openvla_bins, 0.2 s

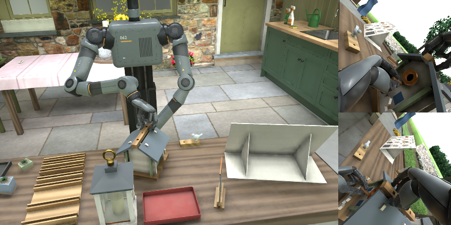R -103 67 1208, -5 99 14, 96 8 -26, 25, tips 13 26 123, 26 73 125, 6 62 125, -13 40 64. L -89 155 1303, -24 46 -86, -97 -7 23, 1, tips 16 -38 123, 24 -55 125, 6 -56 125, -14 -43 56. Base. Camera 1640, -3 -88 -47

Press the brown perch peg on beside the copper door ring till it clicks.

128 128 128 128 128 128 26 128 128 128 128 128 128 128 128 128 128 128 128 128 128 127 127 128 128 0 128 128 128 128 128 128 128 128 128 128 128 128 128 128 128
